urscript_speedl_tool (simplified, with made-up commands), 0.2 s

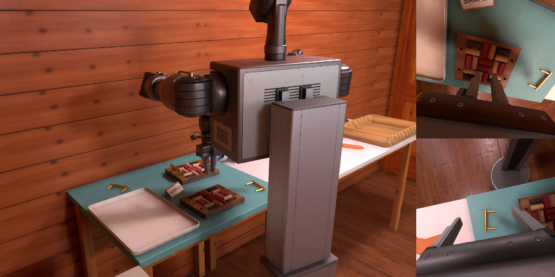R 236 579 1518, 24 93 -27, -76 1 -65, 110. L -2 613 1415, 0 100 0, 77 0 64, 24. Base. Camera 766, 0 32 95, 100 1 0

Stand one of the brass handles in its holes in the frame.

right: speedl(in_tool([-0.036, -0.010, 0.056, -0.48, 0.16, 1.19]), a=5)
right: rq_move(0)
left: speedl(in_tool([0.000, 0.000, 0.000, 0.00, 0.00, 0.00]), a=5)
left: rq_move(200)
set_base([0.000, 0.000, 0.00])
